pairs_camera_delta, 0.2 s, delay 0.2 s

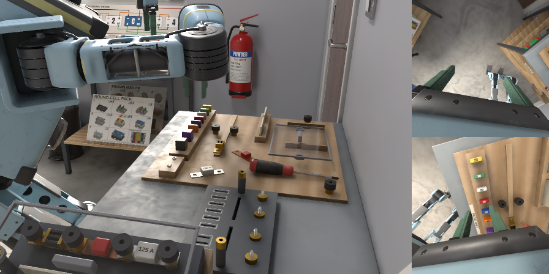R -31 -129 1165, -1 92 39, 98 9 -18, 39. L -209 -403 1490, 0 92 39, 32 37 -87, 110. Base. Camera 1255, 0 -92 -39

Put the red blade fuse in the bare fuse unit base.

R: position x=+9 y=+56 z=+20 rotation rx=+0.0 ry=-0.4 rz=-1.0 | L: position x=+0 y=+0 z=+0
